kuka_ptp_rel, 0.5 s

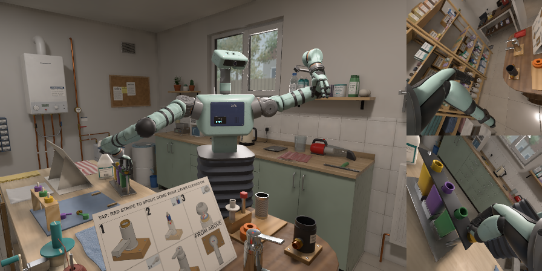R joints 65 41 139 96 -88 -84 123, 11 -573 142, -1 0 -100, -78 62 1, 0, tips 19 41 99, 17 46 105, 4 52 106. L joints -7 104 50 118 137 -108 72, 315 365 562, 0 0 -100, -100 0 0, 81, tips 13 10 103, 18 -89 104, 3 -90 105. Torso joints 454. Base. Camera 1360 -245 571, -98 9 -17, 9 100 -1

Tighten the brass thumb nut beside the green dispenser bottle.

R: PTP_REL {A1 -0.04, A2 0.06, A3 -0.02, A4 -0.01, A5 0.02, A6 -0.02, A7 -0.07}
R: GRIP(30.6)
R: SET_thumb({thumb_x -4.2, thumb_y -39.2, thumb_z 12.2})
R: SET_index({index_x 2.0, index_y 34.1, index_z 9.1})
R: SET_middle({middle_x -0.4, middle_y 23.5, middle_z 4.8})
L: PTP_REL {A1 0.01, A2 -0.04, A3 0.06, A4 0.04, A5 0.04, A6 -0.08, A7 0.07}
